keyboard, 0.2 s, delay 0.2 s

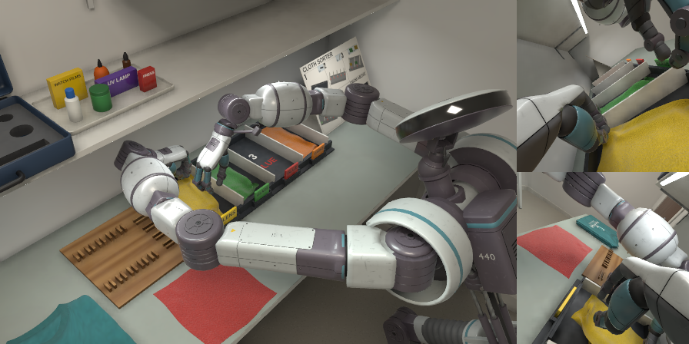R -118 996 1161, 0 100 0, -67 0 -75, 25, tips 22 35 153, 30 80 155, 6 80 154. L -238 1067 1295, 19 94 28, -63 34 -70, 0, tips 21 -54 152, 30 -65 154, 6 -60 153. Base. Camera 1131, 1 63 78, 100 -2 0

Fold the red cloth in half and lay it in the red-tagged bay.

L> a2 r22 s13 k1 j1 thumb -2 14 6 index 1 -10 4 middle 0 -5 3
